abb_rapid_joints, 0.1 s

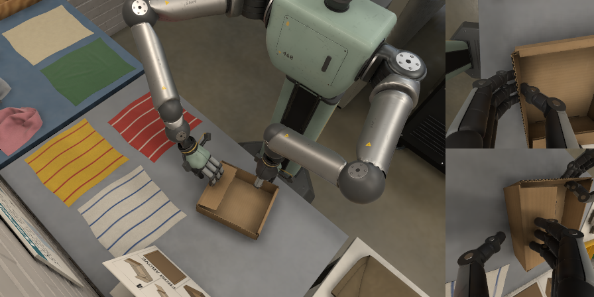R joints 92 39 -124 106 -33 11 54, 459 -79 70, -9 50 -86, -17 85 50, 50, tips 0 -34 145, 23 33 147, 0 33 147, -23 23 144. L joints 90 16 -122 123 -64 -19 14, 342 73 46, 5 1 -100, 100 0 5, 0, tips 0 8 143, 23 -11 147, 0 -6 146, -23 -2 144. Torso joints 787. Base. Camera 917 223 1202, -44 -25 -86, -61 78 8
T_ROB_R: MoveAbsJ [92.1,39.2,-124.1,106.0,-33.3,10.8,53.6], vmax, fine, tool0;
T_ROB_R: g_MoveTo 49.5;
T_ROB_R: Set_thumb [0.0,-34.4,145.1];
T_ROB_R: Set_index [23.0,33.0,146.9];
T_ROB_R: Set_middle [0.0,32.8,146.9];
T_ROB_R: Set_ring [-23.0,23.2,144.2];
T_ROB_L: MoveAbsJ [90.4,15.8,-122.0,123.2,-63.6,-19.3,13.7], vmax, fine, tool0;
T_ROB_L: g_MoveTo 0.0;
T_ROB_L: Set_thumb [0.0,8.0,143.0];
T_ROB_L: Set_index [23.0,-11.2,146.6];
T_ROB_L: Set_middle [0.0,-6.4,146.0];
T_ROB_L: Set_ring [-23.0,-2.0,143.9];
Set_torso [787.3];
Set_base [0.0,0.0,0.0];

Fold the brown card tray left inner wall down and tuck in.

T_ROB_R: MoveAbsJ [93.4,35.7,-124.3,106.6,-37.2,7.7,56.7], vmax, fine, tool0;
T_ROB_R: Set_thumb [0.0,-34.5,145.0];
T_ROB_R: Set_index [23.0,32.7,146.9];
T_ROB_R: Set_middle [0.0,32.6,147.0];
T_ROB_R: Set_ring [-23.0,29.6,147.2];
T_ROB_L: MoveAbsJ [89.7,15.6,-122.5,122.8,-62.9,-19.9,12.9], vmax, fine, tool0;
T_ROB_L: Set_thumb [0.0,-18.4,127.1];
T_ROB_L: Set_index [23.0,8.4,138.0];
T_ROB_L: Set_middle [0.0,9.7,138.5];
T_ROB_L: Set_ring [-23.0,6.7,139.3];
Set_torso [786.3];
Set_base [-0.1,0.0,0.0];
